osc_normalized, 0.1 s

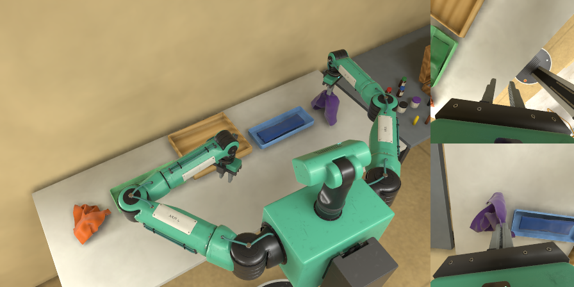R 720 -613 207, -1 -1 -100, -35 94 -1, 3. L 462 113 291, 0 0 -100, -86 -51 0, 29. Base. Camera -326 536 1566, 58 -28 -77, -46 -89 -2

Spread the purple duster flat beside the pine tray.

[0.000, 0.000, 0.000, 0.000, 0.000, 0.000, 0.90, 0.000, 0.000, 0.000, 0.000, 0.000, 0.000, 0.48, 0.000, 0.000, 0.000]
